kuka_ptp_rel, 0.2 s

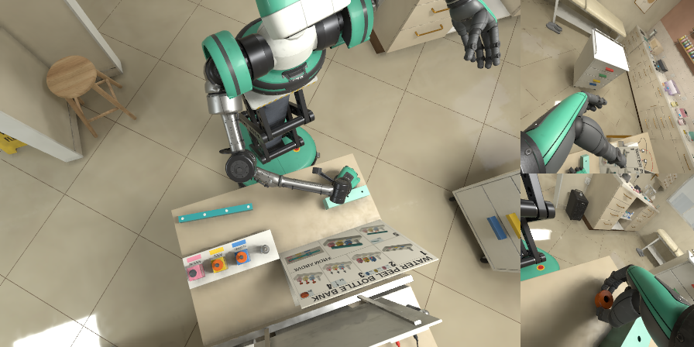R joints 59 17 -71 75 90 -70 -66, 436 58 18, 0 1 -100, -38 92 0, 31, tips 15 23 125, 24 68 126, 7 69 126, -10 40 66, -22 39 59. L joints 52 117 3 133 -84 76 -26, 384 315 545, 86 -39 -34, -22 -87 44, 96, tips 15 12 123, 21 -106 124, 4 -106 125, -13 -107 122, -28 -104 102. Torso joints 294. Base. Camera 543 -348 1110, -24 12 -96, 45 89 0

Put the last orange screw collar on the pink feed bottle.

R: GRIP(13.8)
R: SET_thumb({thumb_x 1.9, thumb_y 24.7, thumb_z -6.5})
R: SET_index({index_x 0.0, index_y -10.7, index_z -2.7})
R: SET_middle({middle_x -1.0, middle_y -10.6, middle_z -4.6})
R: SET_ring({ring_x 0.0, ring_y 0.0, ring_z -3.1})
R: SET_little({little_x 0.7, little_y -0.3, little_z -3.4})
